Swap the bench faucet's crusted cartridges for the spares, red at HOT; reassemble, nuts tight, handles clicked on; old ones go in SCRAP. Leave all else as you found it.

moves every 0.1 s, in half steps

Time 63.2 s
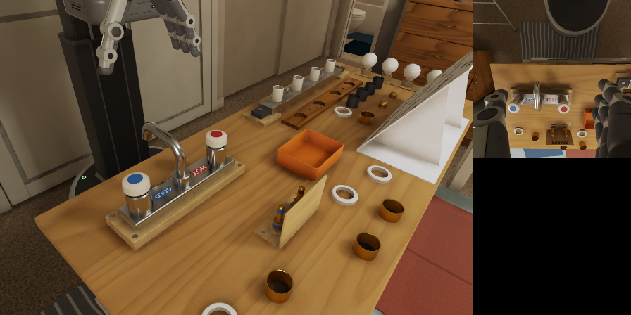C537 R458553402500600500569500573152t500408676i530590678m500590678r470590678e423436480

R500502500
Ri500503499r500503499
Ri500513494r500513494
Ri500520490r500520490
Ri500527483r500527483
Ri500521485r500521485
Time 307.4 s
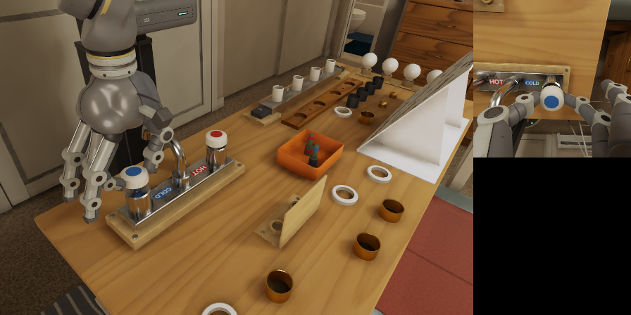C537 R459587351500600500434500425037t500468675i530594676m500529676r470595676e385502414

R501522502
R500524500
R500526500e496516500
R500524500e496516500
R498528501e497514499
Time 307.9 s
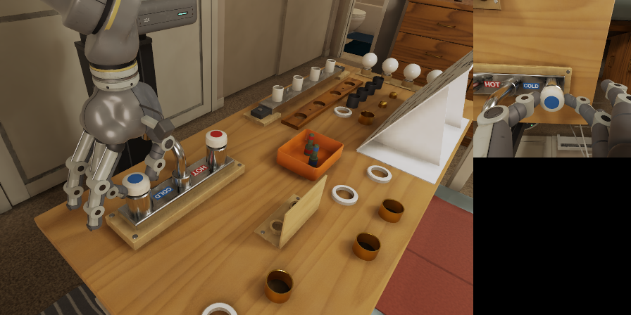C537 R459591351500600500434500425037t500469675i530594676m500529676r470595676e385505414

R500532500500500500500
R497532499
hold
hold
R497520499
R497510499
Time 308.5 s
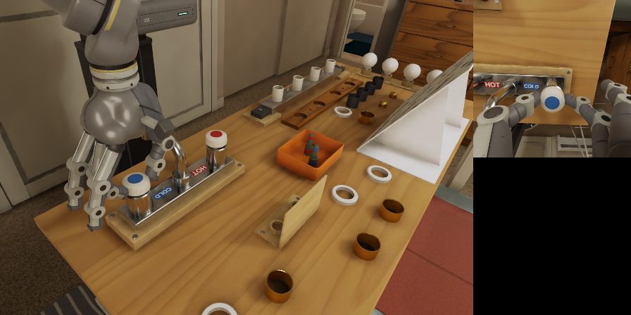C537 R459591351501600500434500425037t500469674i530594676m500529676r470595676e385505414

R497502499
R498494501
R498494501
hold
hold
Rt500520493m500468488
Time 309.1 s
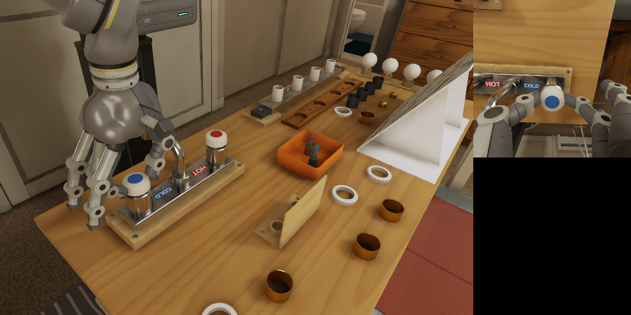C537 R459591351500600500434500425037t500469674i530594676m500530677r470595676e385504414

R500496500498502501500t500501500m500499500
Rt500499500m500501500
Rt500498500m500502500
Rt500497500m500502500
R498500501t500493500i500509496m500506500r500509496
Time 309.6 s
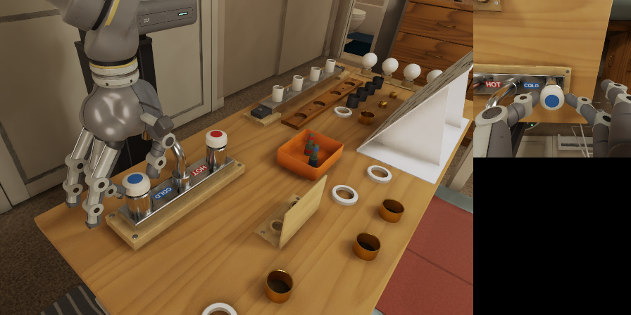C537 R459590351500600499433500426045t500465675i530594676m500533678r470595676e385503414

R498490501t500492501i500519490m500506500r500519490
R500474500500498500500t500494501r500520488e501486502
R500450500i500516489r500516489e501472506
R498430501t500496500i500513490m500504500r500512491e503458510
R491418504t500491500i500510492m500510500r500509493e500452513
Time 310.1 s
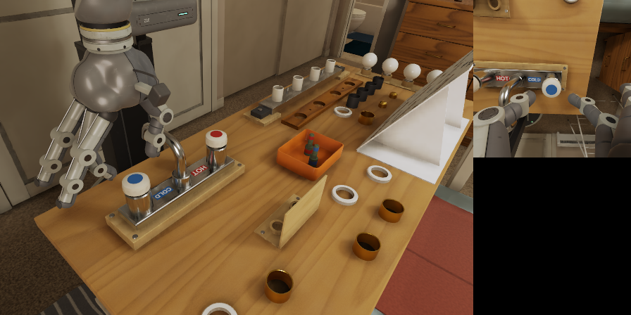C537 R459576351500600499434499425059t500458676i530619661m500540678r470621660e385498416

R485416505t500491500i500506495m500509500e495450518
R478428506i500504497r500502498e492456520
R476444505
R480464505
R488480503r500503497
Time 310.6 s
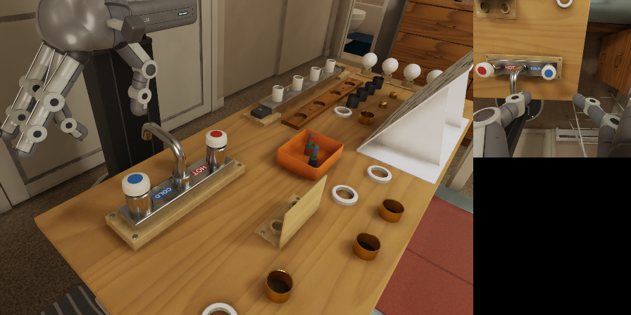C537 R453560353500600499434500425074t500450676i530625657m500548678r470622659e382487421

R494494501
hold
hold
hold
hold
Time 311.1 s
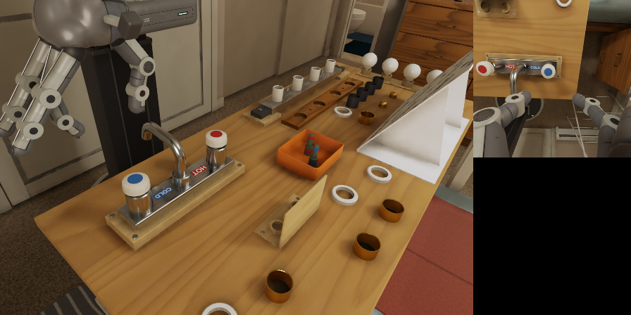C537 R453559352500600499434500425074t500450676i530625657m500548678r470622659e382486422

hold
hold
hold
hold
hold
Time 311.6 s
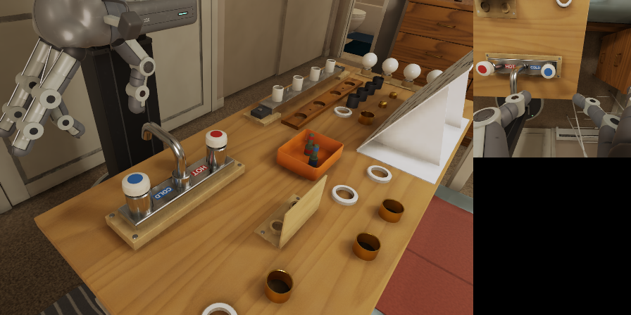C537 R453559352500600499434500425074t500450676i530625657m500548678r470622659e382486421

done
